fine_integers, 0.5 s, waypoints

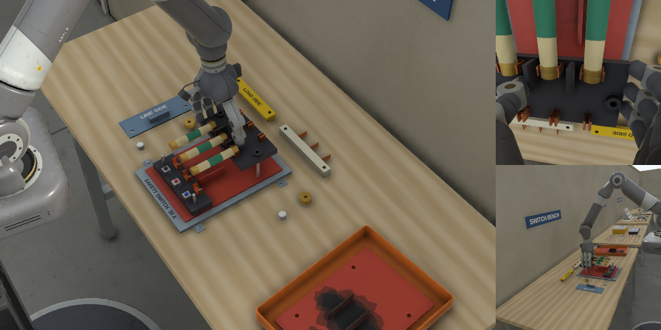R 571 122 970, 1 -14 -99, -14 98 -14, 118, tips 0 -72 177, 30 69 178, 0 69 178, -30 70 178. Base. Camera 136 -1093 2293, 25 61 -75, 91 -42 -4
57062,12205,97025,2214,-31261,2134,11811,0,-7235,17658,3034,6852,17823,0,6905,17807,-3034,6966,17810,0,0,0

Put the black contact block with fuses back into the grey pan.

57031,12223,96024,2219,-31234,2262,10361,0,-2548,17363,3034,4141,17826,0,4187,17814,-3034,4243,17824,-3,0,-4
